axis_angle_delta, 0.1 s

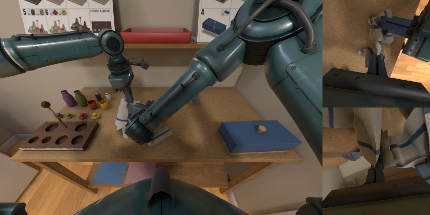R 471 36 202, 91 -8 -41, 17 97 19, 2. L 472 129 240, 2 -7 -100, -100 2 -2, 3. Base. Head 0 41. Camera 113 0 511, 75 0 -66, 0 -100 0

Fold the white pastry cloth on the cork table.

right position: 0.0 0.0 -0.1; rotation: -0.90 0.19 0.39 7.8; gripper: 0.0
left position: 0.0 0.0 0.0; gripper: 0.0
base: 0.0 0.0 0.0
